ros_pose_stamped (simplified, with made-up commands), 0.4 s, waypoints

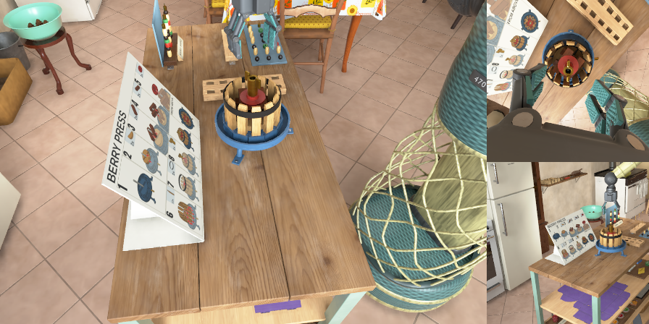R 667 -250 308, 0 0 -100, -99 -12 0, 80. Base. Camera 909 414 726, -19 -61 -77, -95 32 -1
pose: {position: {x: 0.6670, y: -0.2497, z: 0.3081}, orientation: {x: -0.747, y: 0.664, z: 0.001, w: 0.001}}
gripper: {position: 0.0803}
base: {forward: 0.0000, left: 0.0000, turn_left: 0.000}

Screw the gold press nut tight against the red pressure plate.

pose: {position: {x: 0.6662, y: -0.2503, z: 0.3126}, orientation: {x: -0.747, y: 0.665, z: 0.002, w: 0.000}}
